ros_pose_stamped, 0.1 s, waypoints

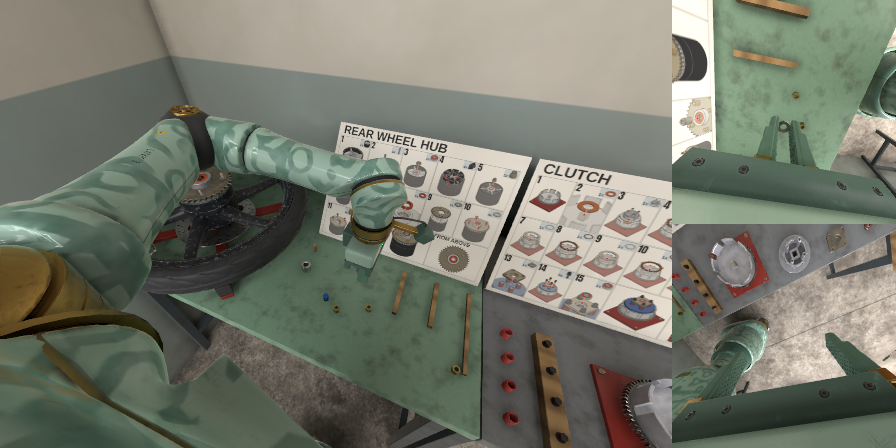R 313 -477 341, 1 1 -100, 1 -100 -1, 110. L 422 164 104, 0 -1 -100, -99 -17 0, 16. Base. Head 35 45. Camera 151 47 531, 58 41 -71, 57 -82 0
right_pose: {position: {x: 0.3135, y: -0.4768, z: 0.3410}, orientation: {x: -1.000, y: -0.003, z: -0.005, w: 0.004}}
right_gripper: {position: 0.1100}
left_pose: {position: {x: 0.4220, y: 0.1644, z: 0.1036}, orientation: {x: 0.763, y: -0.646, z: 0.002, w: 0.003}}
left_gripper: {position: 0.0156}
base: {forward: 0.0000, left: 0.0000, turn_left: 0.000}
head: {pan: 0.610, tilt: 0.785}

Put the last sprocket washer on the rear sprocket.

right_pose: {position: {x: 0.3130, y: -0.4767, z: 0.3412}, orientation: {x: -1.000, y: 0.000, z: -0.001, w: 0.000}}
left_pose: {position: {x: 0.4103, y: 0.2491, z: 0.1269}, orientation: {x: 0.780, y: -0.626, z: -0.002, w: -0.001}}
left_gripper: {position: 0.0079}
base: {forward: 0.0000, left: -0.0003, turn_left: 0.000}
head: {pan: 0.607, tilt: 0.786}
